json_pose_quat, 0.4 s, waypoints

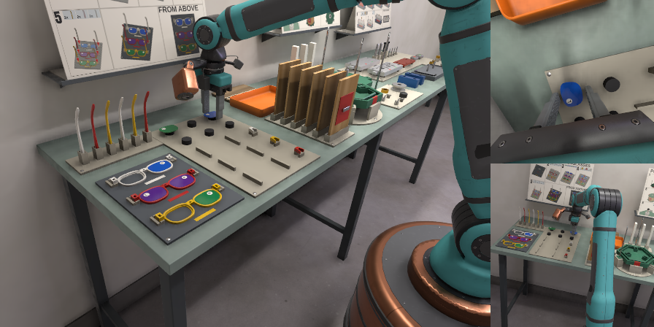R 779 -284 789, 0 0 -100, -76 65 0, 49. Camera 669 658 1173, 0 -86 -51, -100 -4 6
{"arm": {"position": [0.779, -0.284, 0.789], "rotation": [0.001, 0.417, -0.909, 0.001], "gripper": 0.049}}

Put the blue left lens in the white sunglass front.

{"arm": {"rotation": [0.002, 0.417, -0.909, 0.001], "gripper": 0.029}}
